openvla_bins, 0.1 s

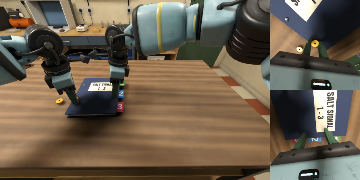R -88 -4 462, -21 75 62, -15 -65 74, 60. L -233 32 416, 0 75 66, 52 57 -64, 23. Base. Head -11 41. Camera 341, 0 -75 -66

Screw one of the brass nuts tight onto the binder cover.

128 128 128 128 128 128 138 128 128 128 128 159 154 28 128 128 128 128 128
